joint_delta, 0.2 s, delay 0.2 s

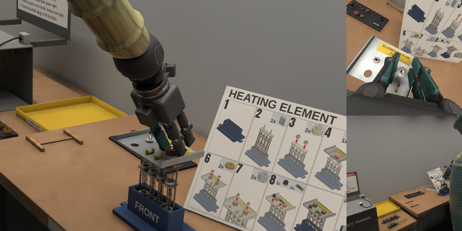R joints 156 37 4 118 116 14 17, 740 -348 209, 52 20 -83, 36 -93 0, 32. Torso joints 594. Camera 169 -1254 646, 49 80 -34, 86 -50 9

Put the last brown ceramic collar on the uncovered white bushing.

R511509507500505518494506
